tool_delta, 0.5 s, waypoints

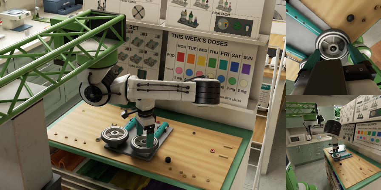R 16 957 1388, 0 100 0, 41 0 -91, 94. Base. Camera 1059, 0 47 88, 100 -1 0

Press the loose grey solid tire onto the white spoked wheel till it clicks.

R500500511500500500500 B500500500
